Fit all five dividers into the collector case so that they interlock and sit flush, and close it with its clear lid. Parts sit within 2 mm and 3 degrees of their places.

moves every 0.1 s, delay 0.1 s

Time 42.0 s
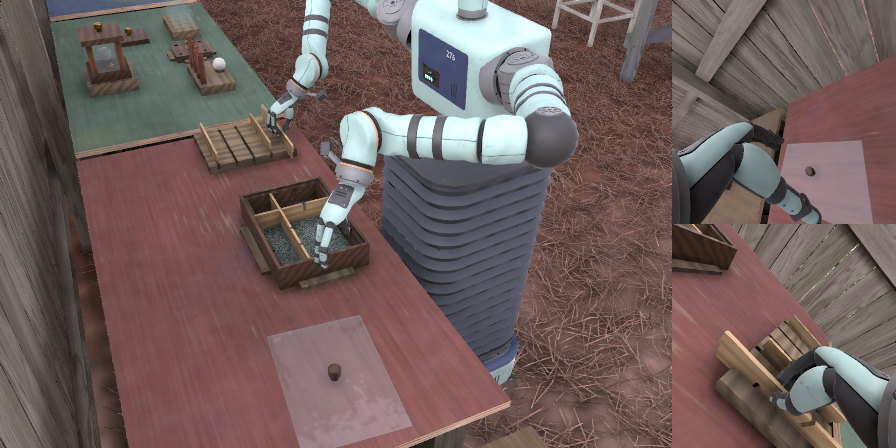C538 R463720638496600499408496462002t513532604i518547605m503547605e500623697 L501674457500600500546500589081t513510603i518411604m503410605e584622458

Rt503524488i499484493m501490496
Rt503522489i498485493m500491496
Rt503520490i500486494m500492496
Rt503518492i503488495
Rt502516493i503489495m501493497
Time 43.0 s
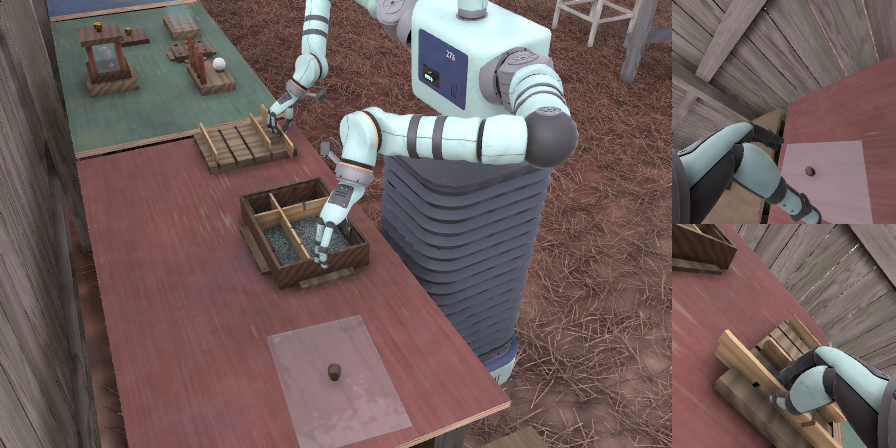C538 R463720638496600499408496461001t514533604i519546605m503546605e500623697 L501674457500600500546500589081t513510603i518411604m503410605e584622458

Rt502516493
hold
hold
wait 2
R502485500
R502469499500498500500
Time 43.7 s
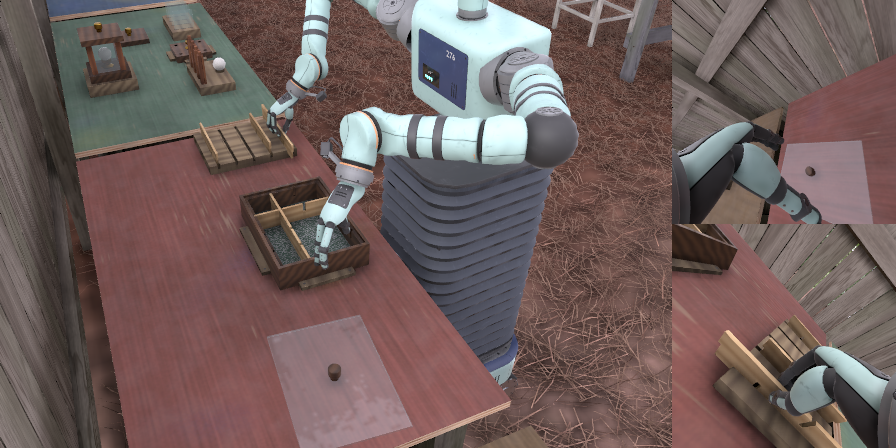C538 R463719638497600499408496461001t513533604i517546605m503547605e500623697 L501675457500600500546500589081t513510603i518411604m503410605e584622458

R503457493500492500500
R505455485500486500500
R507469477500478500500
R507488471500472500500
R506497469500470501500
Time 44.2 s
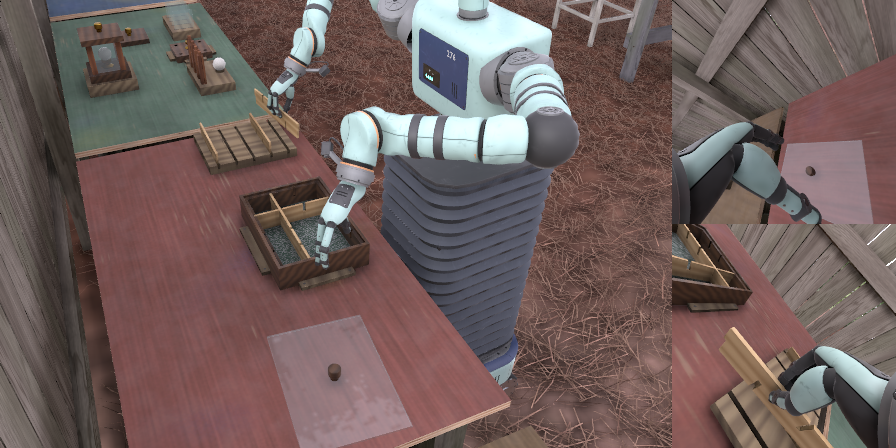C538 R466701630497600498421497438001t514533604i517546605m503546605e509614700 L501674457500600500546500589081t513510603i518411604m503410605e584622458

R507499469499470501500
R509499469499469501500
R509498470500469501500
R509498470500470501500e475505481
R509499470500470501500
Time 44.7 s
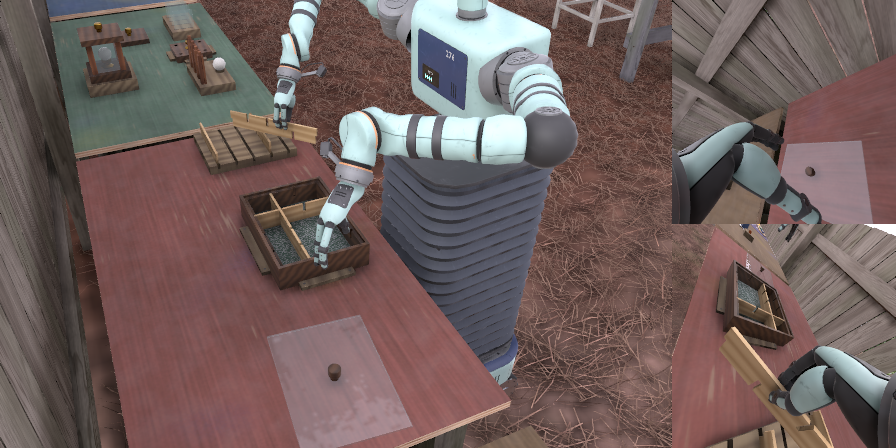C538 R469701613498600496467496406001t514533604i517546605m503546605e499619696 L501674457500600500546500589081t513510603i518411604m503410605e584622458

R508499469500469501500
R508498469499469500500
R509498469499469500500
R510498470499469500500
R510498470499470500500
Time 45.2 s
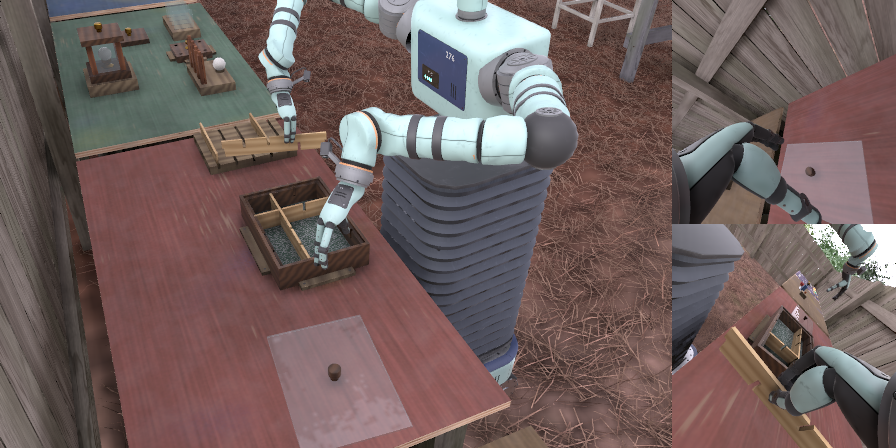C538 R473701595499600495525495403001t514533604i517546605m503546605e485623683 L501674457500600500546500589081t513510603i518411604m503410605e584622458

R509498469499470500500
R508499469499470501500
R508499469499470501500
R508499470499471500500e483512453
R508498470499471500500
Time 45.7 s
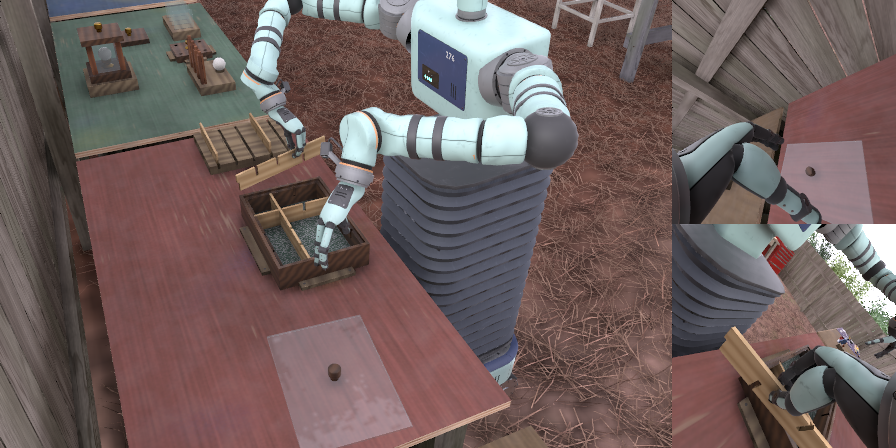C538 R477701578503600494574494433001t514533604i517546605m503546605e473632663 L501675457500600500546500589081t513510603i518411604m503410605e584622458

R509498470499470501500
R509498470499470501500
R508498470500470500500
R508498470500471500500e503516444
R508499470499471501500e508520446
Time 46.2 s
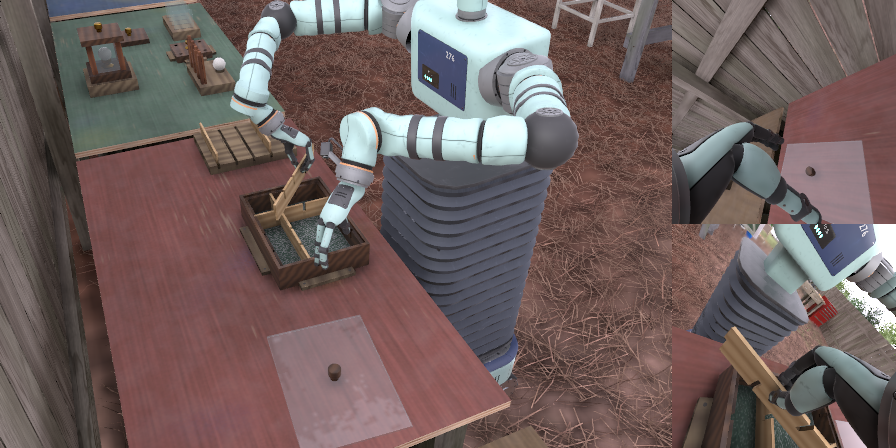C538 R481701561506600496599493484001t514533604i517546605m503546605e468638635 L501675457500600500546500589081t513510603i518411604m503410605e584622458

R508500471499471501500e512519444
R507501473499473500500e516515446
R506503477500476500500e519510452
R505506485500483501500e516508466
R503508493499491501500e511509481
